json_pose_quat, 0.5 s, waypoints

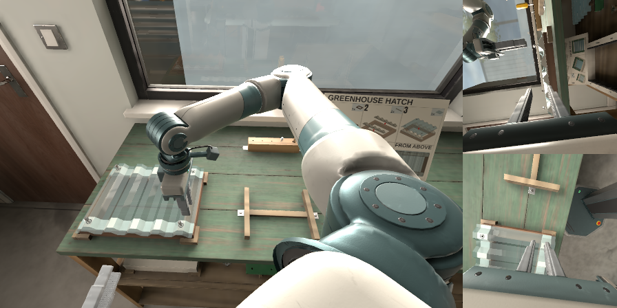R 435 -204 116, -1 2 -100, -70 72 2, 24. L 440 30 67, 67 -74 1, 0 -1 -100, 40. Base. Head -45 44. Camera 112 -57 644, 51 -51 -70, -71 -71 0
{"right": {"position": [0.435, -0.204, 0.116], "rotation": [0.002, 0.375, -0.927, -0.009], "gripper": 0.024}, "left": {"position": [0.440, 0.030, 0.067], "rotation": [0.256, -0.255, 0.657, -0.662], "gripper": 0.040}, "base": [0.000, 0.000, 0.000], "head": [-0.786, 0.768]}

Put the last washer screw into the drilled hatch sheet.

{"right": {"position": [0.441, -0.410, 0.128], "rotation": [0.000, 0.436, -0.900, -0.005]}, "left": {"position": [0.440, 0.029, 0.068], "rotation": [0.256, -0.255, 0.657, -0.661]}}
